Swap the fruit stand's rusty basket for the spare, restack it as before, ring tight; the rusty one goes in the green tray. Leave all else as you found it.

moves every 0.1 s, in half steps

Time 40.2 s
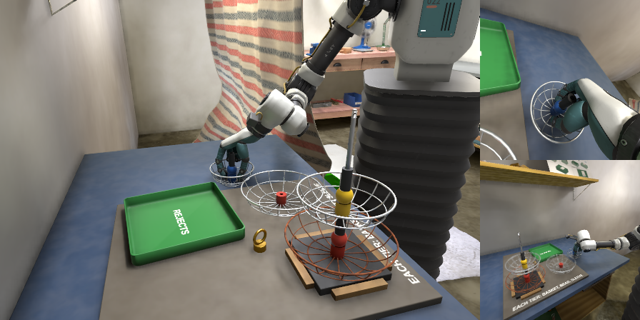C524 R492602459492598483410500543031t515524624i524570625m506570625r490540566l478539559e549560534

R501470504
R501448504
R503434505
R503428505
R502430507t500499500i500501500m500501500
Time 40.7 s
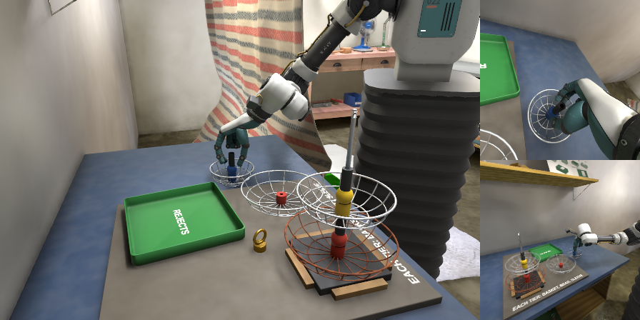C524 R492590459492598483410500543035t515522624i524571625m506572625r490540566l478539559e541554536

R504434493500496500500
R508434475498492499500
R514438456496482499500
R518444445494472500500
R520446433492464499500
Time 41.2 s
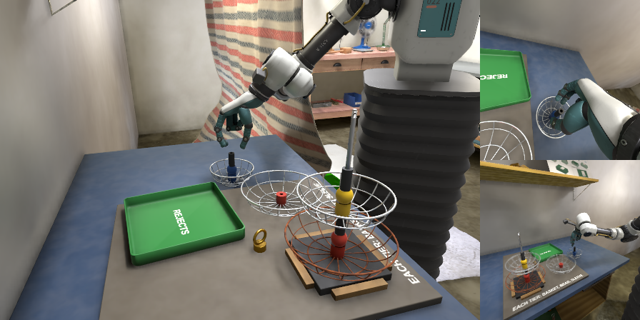C524 R494575451494598481405501532036t515521624i524572625m507572625r490540566l478539560e537552531

R523442421492462499500
R527442410492462499500
R531444405492462499500
R536448402492462499500
R541452404492462499500
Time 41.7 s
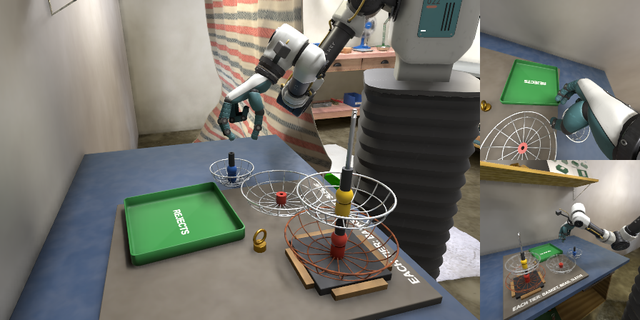C524 R501561428503596474400503500036t515521624i524572625m507572625r490540566l478539559e544559508

R548456404490462499500
R552462405490462499500
R558470405492462499500
R564478405492464499500
R570484407492464499500
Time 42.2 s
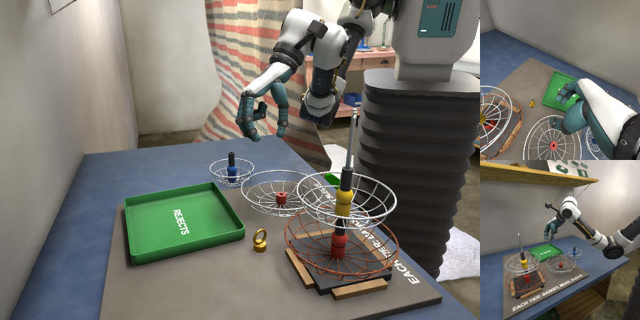C524 R514553403513594470405503468036t515521624i524572625m507572625r490540566l478539560e558560483

R573488410492462499500
R571494416492460499500
R567500423490460499500
R563510428492466498500
R561518429492474498500
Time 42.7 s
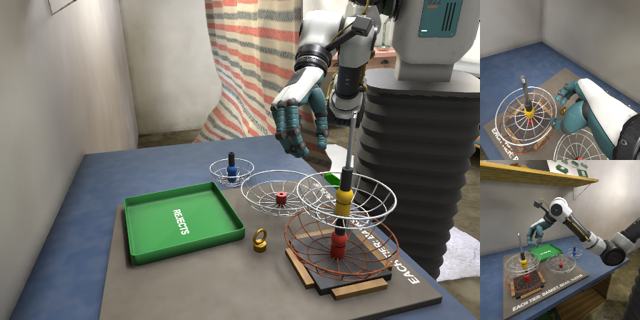C524 R531552382524592470421501439036t515521624i524572625m507572625r490540566l478539560e570557469

R556536438496482499500
R550554451496490501500
R533568471497496501500
R519576487t500503500i500499500m500498500
R507564498t500505500i500496500m500495500
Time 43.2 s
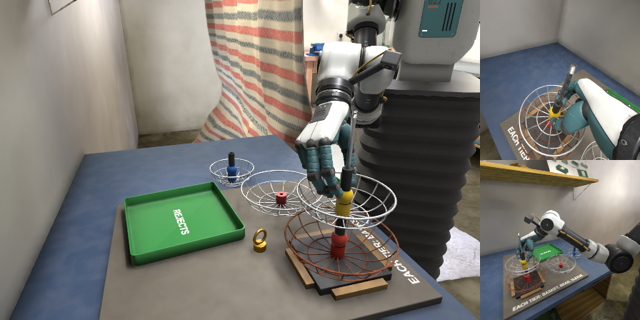C524 R540566371527591470426500432036t515522624i524572625m507572625r490540566l478539560e580558468

R503546503t500505500
R501522503t500505500i500496500m500495500
Rt500504500i500496500m500495500
Rt500504500m500495500
Rt500499500i500496500m500495500
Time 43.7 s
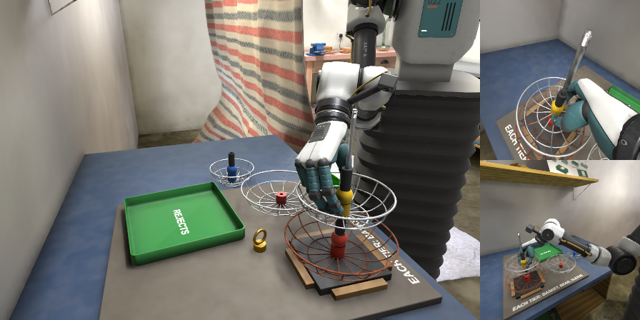C524 R540572371527591470426500433022t515528625i524566625m506564625r490540566l478539560e581560470

Ri500496500m500495500
Rm500495500
Ri500496500m500495500
R503498503i500496501m500501500
Rm500501500
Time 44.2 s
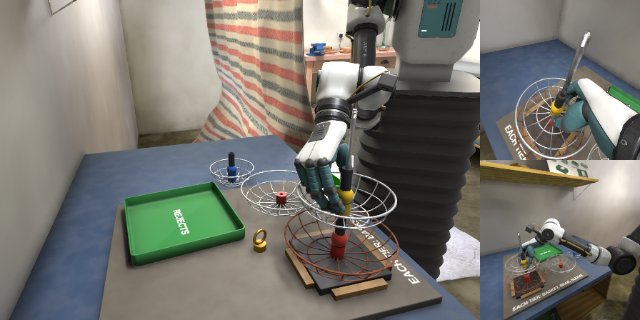C524 R540572371527591470426499433020t515525625i524561626m507560626r490540566l478539560e581560470

Rt501507499i499499500m500496499
Rt501513497i498496498m499493498r500500497l501500498
Rt501514496i498495497m499492497
Rt501513497i499494497r500500497l501500497
Rr500500497
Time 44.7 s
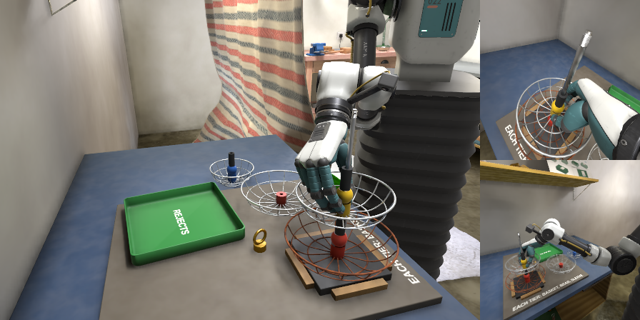C524 R540572371527591470426499433017t515528624i523561625m506559626r490540563l479540557e581560470

R504500501l501500498
Rt500512497r500500497l501500498
hold
Rr500501497l500500498
hold
Rr500501497l500500498
Rt500514496i499494498m500492497r500501498l500501498
